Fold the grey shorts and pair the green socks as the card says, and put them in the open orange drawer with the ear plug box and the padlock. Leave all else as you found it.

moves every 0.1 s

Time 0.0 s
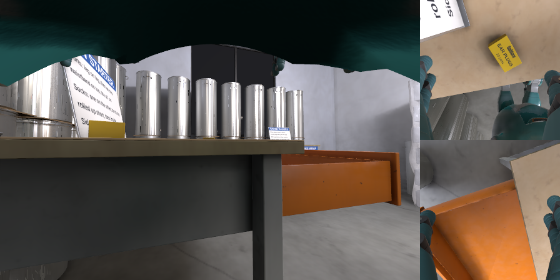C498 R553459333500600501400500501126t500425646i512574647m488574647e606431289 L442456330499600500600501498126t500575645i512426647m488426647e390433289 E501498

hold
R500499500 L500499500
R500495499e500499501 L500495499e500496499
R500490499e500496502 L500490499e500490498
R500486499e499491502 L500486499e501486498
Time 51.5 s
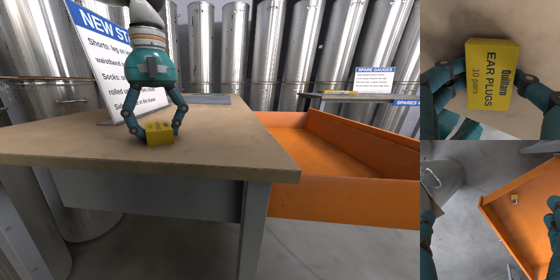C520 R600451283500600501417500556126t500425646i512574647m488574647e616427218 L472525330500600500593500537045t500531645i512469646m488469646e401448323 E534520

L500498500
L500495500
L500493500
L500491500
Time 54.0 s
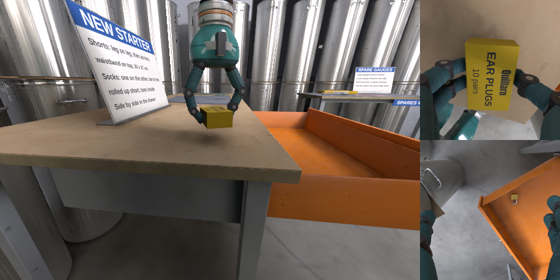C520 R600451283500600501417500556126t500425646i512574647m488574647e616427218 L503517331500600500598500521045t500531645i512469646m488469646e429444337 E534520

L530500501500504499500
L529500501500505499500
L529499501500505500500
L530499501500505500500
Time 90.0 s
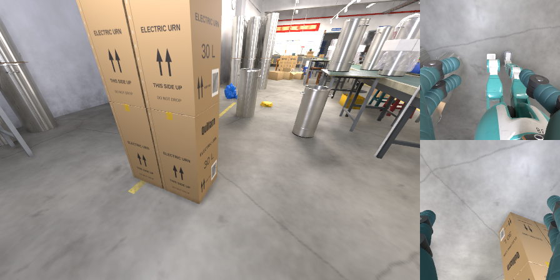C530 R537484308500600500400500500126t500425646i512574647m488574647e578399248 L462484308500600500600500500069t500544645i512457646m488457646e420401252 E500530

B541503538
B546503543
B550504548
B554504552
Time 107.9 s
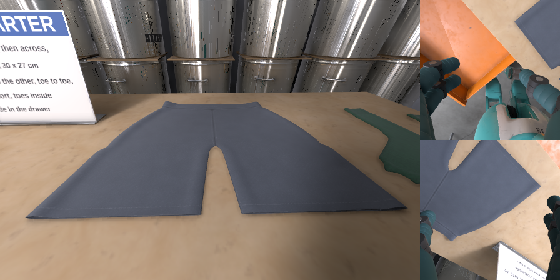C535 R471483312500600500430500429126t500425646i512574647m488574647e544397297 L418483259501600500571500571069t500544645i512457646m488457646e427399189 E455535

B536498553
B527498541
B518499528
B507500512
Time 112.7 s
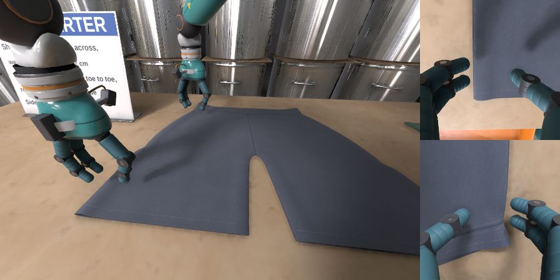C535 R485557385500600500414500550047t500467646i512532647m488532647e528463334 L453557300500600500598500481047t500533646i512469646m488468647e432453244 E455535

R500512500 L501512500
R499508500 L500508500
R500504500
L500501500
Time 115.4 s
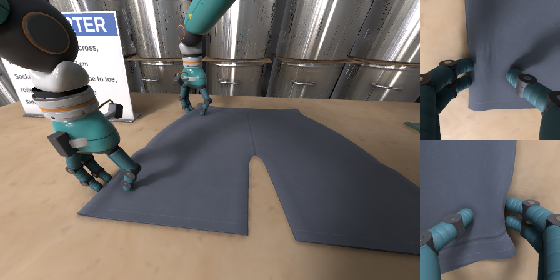C535 R486561384501600500413501550036t500472645i512525647m488525647e528467334 L454562300500600500598500481038t500528645i512474646m488472646e433457245 E455535

R503503499t500505500i500495500m500495500 L503503499t500496500i500504500m500504500
R502503499t500504500i500495500m500495500 L503503499t500496500i500504500m500504500
R502503499t500504500i500495500m500495500 L503503499t500496500i500504500m500504500
R502503499t500504500i500495500m500495500 L503503499t500496500i500504500m500504500
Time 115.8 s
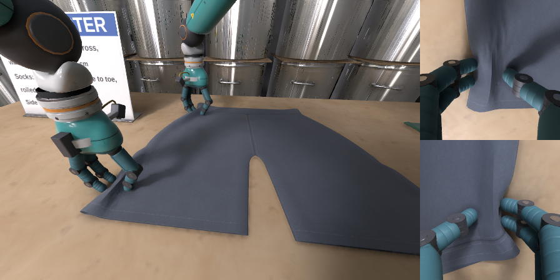C535 R487561384500600500413500550026t500477645i512519647m488520647e529465335 L455562300500600500598500481029t500523645i512478646m488475646e433457245 E455535

R503503498i500495500m500495500 L503503499i500504500m500504500
R503504498t500504501i500495500m500495500 L503503499t500497500i500504500m500504500
R502504499t500503501i500494500m500495500 L503503499t500497500i500505500m500504500
R503503499t500503501i500494500m500495500 L504503499t500497501m500504500
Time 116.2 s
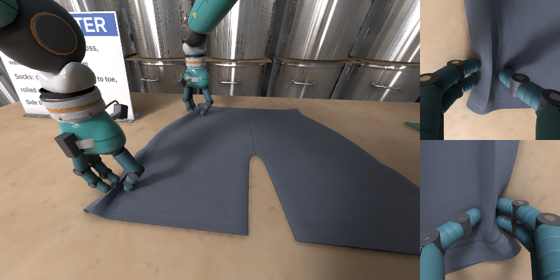C535 R488561383500600500413500550016t500481645i512514647m488514647e530464335 L456562299500600500598500481021t500519645i512482646m488479646e434457246 E455535

R503504498t500504501i500494500m500494500 L504503499t500497501i500505500m500504500
R503504498t500504501i500494500m500494500 L504503499t500497501i500505500m500504500
Rt500504500i500494499m500494499 Lt500497501i500505500m500504501
Rt500505500i500494499m500494499 Lt500497501i500505500m500504501
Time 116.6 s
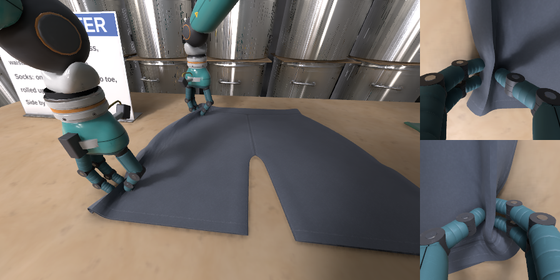C535 R489561382500600500413500550004t500486645i512508647m488508647e531463335 L458562299500600500598500481012t500514645i512486647m488483646e434457246 E455535

R500504500t500501500i500494500m500494500 Lt500496500i500505500m500505500
Ri500494500 Lt500495500i500506500m500506500
R500504500m500494500 Lt500499500i500507500m500506500
Rt500512495i500491495m500492495 L500503499i500507499m500506500
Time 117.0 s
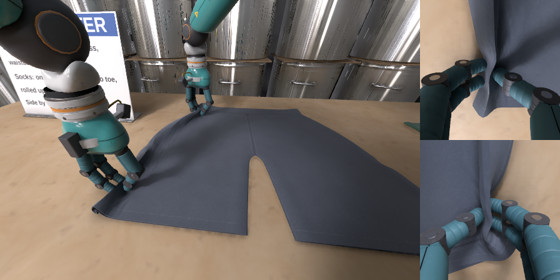C535 R489561382500600500413500550001t500486646i512504648m488504648e531463335 L458562299500600500598500481007t500513646i512489648m488487647e434457246 E455535

R501504500t500523489i500483490m500484491 Li500508498m500507499
R501503500t500531483i500477486m500478487 Li500508499m500507499
Rm500479487 L501503499i500508499m500507499
Lm500507499
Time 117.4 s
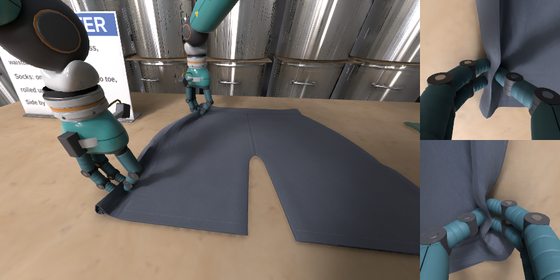C535 R489561382500600500413500550000t500488645i512503647m488503646e531462335 L457562299500600500598501481004t500514646i512493648m488491648e434456246 E455535

Lt500499499m500507499
Lm500507499
Lt500487495i500511495m500509496
Lt500477489i500519490m500516491
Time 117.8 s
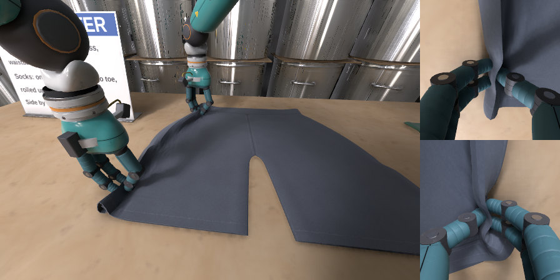C535 R489561382500600500413500550000t500488645i512503647m488503646e531462335 L458562299500600500598500481001t500515646i512496648m488496647e434456246 E455535

Lt500469482i500525485m500521486
Lt500470483
Lm500519489
hold
L500501499
R501500500 L501496499
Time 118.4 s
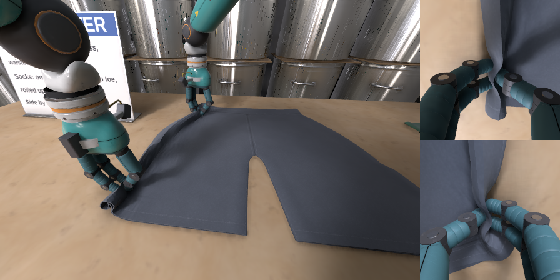C535 R489561382500600500413500550000t500488645i512503647m488503646e531462335 L458562299500600500598500481000t500512645i512496647m488499645e434456246 E455535

R502497500501499501500 L503491499
R503493500502498502500 L505485500500500499500t500472484
R504490500502498502500 L506482499
R504489500501498502500m500479488 L506481499
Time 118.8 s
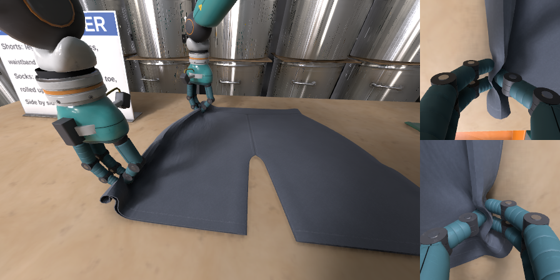C535 R490558382498600502412497548000t500489645i512502646m488503646e535458335 L460556299501600500598499481000t500512645i512497647m488498645e434452245 E455535

R504491499501498502500 L507482499
R504491499501498502500 L509483499
R504491499501498502500 L511484498
R505490500502498502500 L512485498
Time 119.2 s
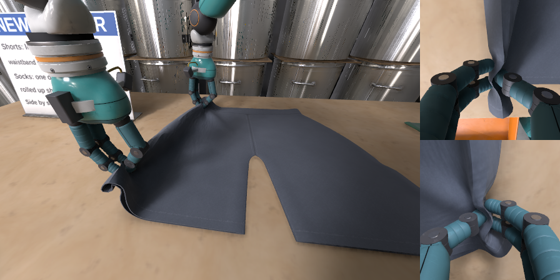C535 R492554382494600504411493545000t500489645i512502646m488503646e539453336 L464548298500600500598500481000t500512645i512497647m488498645e435446244 E455535

R506490499502497502500 L513485499501500499500
R506491499502496502500 L513485499
R506492499502497503500 L513486498501499500500
R506492499502497503500 L515487498501499500500
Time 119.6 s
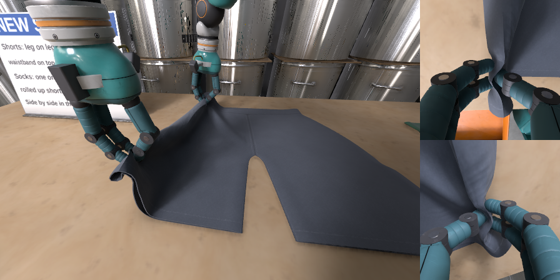C535 R494549381490599507409488541000t500490645i512502646m488503646e545448336 L469541297501600502598499482000t500512645i512497647m488498645e437441243 E455535

R508492499502496502500 L516488498502499499500
R508493499503496502500 L517490498e510487500
R508494499503496503500 L517492498501499500500e512488501
R509494498503496503500 L519493498502499500500
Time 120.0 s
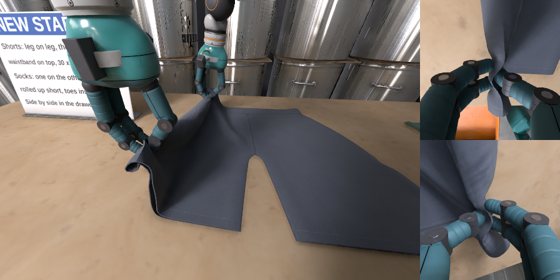C535 R498546381486598510408483535000t500490645i512502646m488503646e551443335 L476536297501600504599499483000t500512645i512497647m488498645e442435243 E455535

R510493499503496503500e520494498 L519493498502499499500
R509494499503495503500e522497498 L519494497502499499500
R509496499503496503500e520499499 L518495498502499500500
R507499498503497502500e516500499 L513496499501499500500
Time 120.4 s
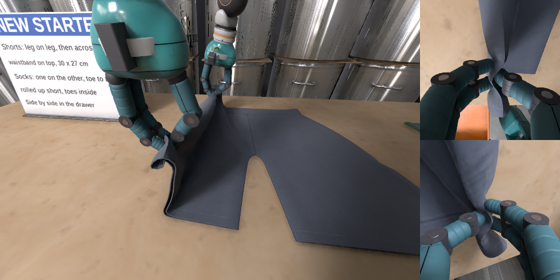C535 R502543381481597514407477528000t500490645i512502646m488503646e560442334 L484534296502600508599500485000t500512645i512497647m488498645e447432244 E455535

R504498499502498502500 L508497499
hold
L501501499
hold
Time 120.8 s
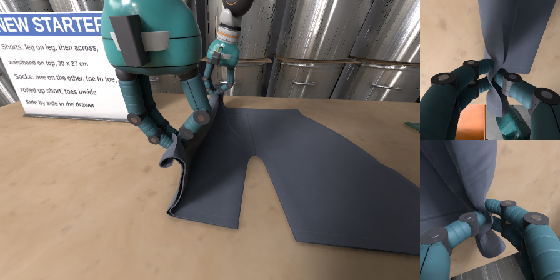C535 R503543380479596515407475526000t500490645i512502646m488503646e563442334 L487533296502600508599500485000t500512645i512497647m488498645e448431244 E455535

hold
hold
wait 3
B498498500
B491493500
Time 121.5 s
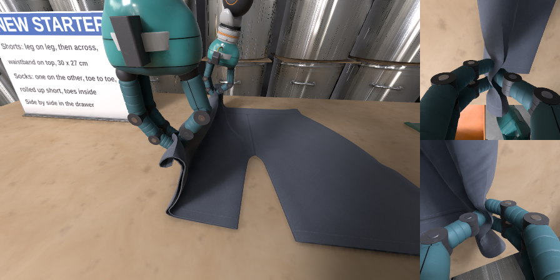C535 R503543380479597515407475526000t500490645i512502646m488503646e563442334 L487533296502600508599499485000t500512645i512497647m488498645e448431244 E455535

B483486500
B475479500
R504500500 B468474500
B463470500
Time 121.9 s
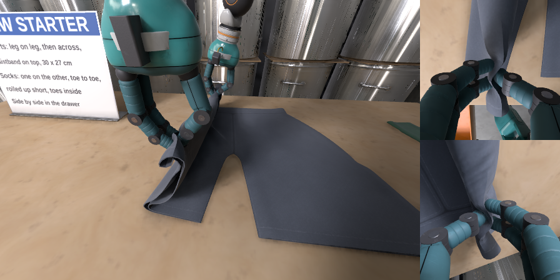C535 R503543380479597515407475526000t500490645i512502646m488503646e560442334 L487533295502600508599499485000t500512645i512497647m488498645e445431244 E455535

B460468500
B459467501
B460467501
B462469500
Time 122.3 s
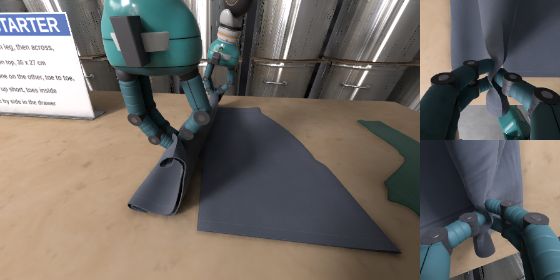C535 R503543380479596515407475526000t500490645i512502646m488503646e560442335 L487533296502600508599500485000t500512645i512497647m488498645e445431244 E455535

B467473500
B473478500
B481484500
B488491500
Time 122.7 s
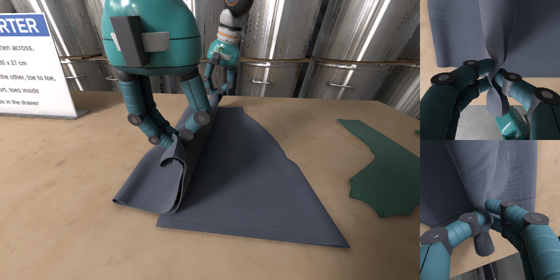C535 R503543380478596515407475526000t500490645i512502646m488503646e561442334 L487533296501600508599500485000t500512645i512497647m488498645e447431244 E455535

hold
hold
hold
hold
